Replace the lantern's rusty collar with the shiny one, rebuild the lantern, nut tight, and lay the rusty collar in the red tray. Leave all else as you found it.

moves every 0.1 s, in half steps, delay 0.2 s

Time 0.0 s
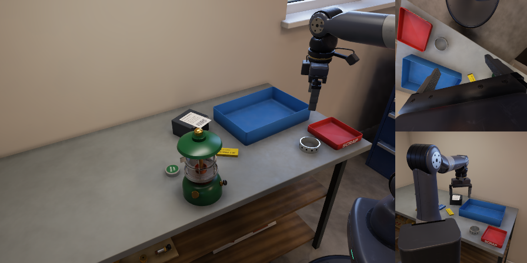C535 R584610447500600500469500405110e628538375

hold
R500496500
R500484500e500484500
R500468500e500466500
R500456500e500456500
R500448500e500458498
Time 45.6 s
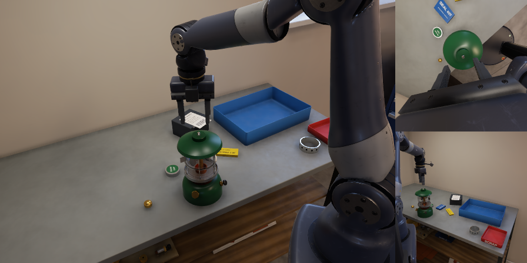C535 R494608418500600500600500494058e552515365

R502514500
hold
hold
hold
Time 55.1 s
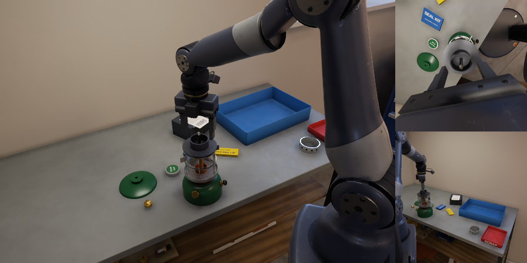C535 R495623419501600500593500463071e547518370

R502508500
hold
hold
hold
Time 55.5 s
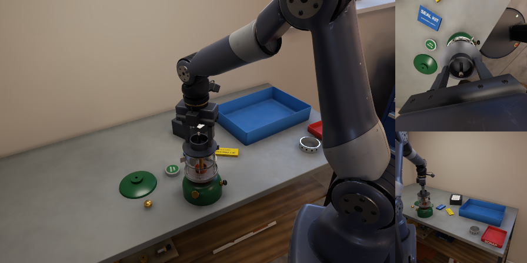C535 R495626419501600500593499463055e546519371

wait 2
R500480500
R500460500
R502442498
R500432498
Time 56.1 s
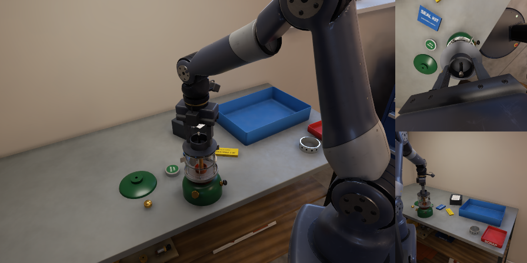C535 R495622419501600500593499463054e548518369

R492432496
R478442495
R450466487500502500500
R422490482500504500500
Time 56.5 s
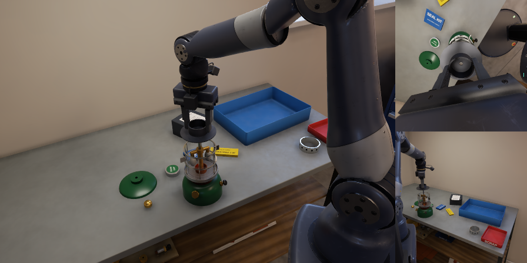C535 R494609418501600500593500463054e551516366

R405512478
R399526476500502500500
R399534476500504502500
R403538476500504502500
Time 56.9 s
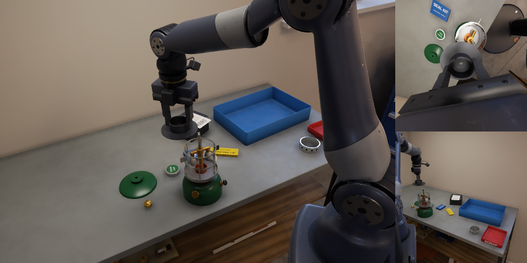C535 R476609414501600500592499461054e539521368

R403542476500504502500
R407546478500504502500
R409552480
R413556480500502502500
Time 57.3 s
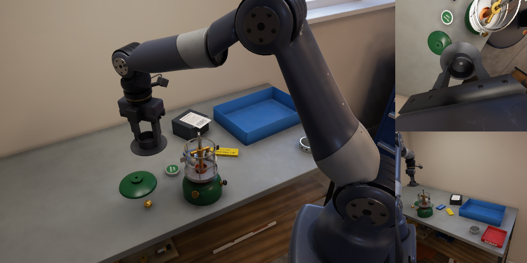C535 R452619408501600500591499458054e523532371

R417562480500504500500
R424568482
R430576484500502502500
R436582486
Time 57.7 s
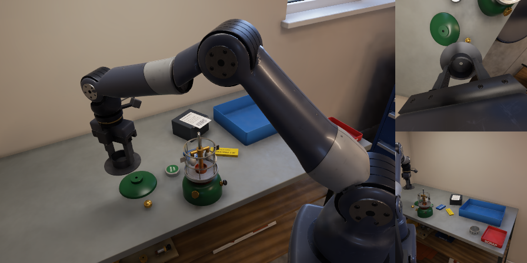C535 R435631404502600500590499456054e507547372

R446590487500502502500
R458594491
R468600495500502502500
R480596496
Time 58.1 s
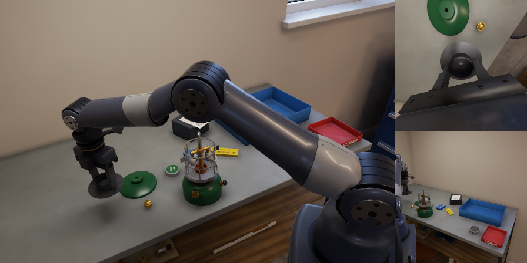C535 R422650401501600500589499455054e496566373

R490578498
R498556500
R500534502
R502520500
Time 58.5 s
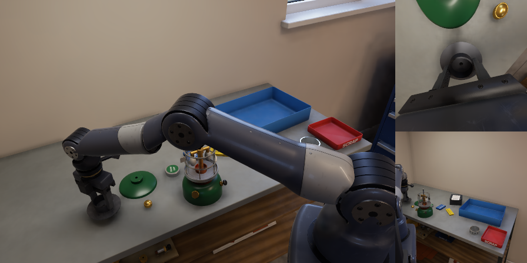C535 R418671400501600500589500455054e492579373

R502510500
hold
hold
hold
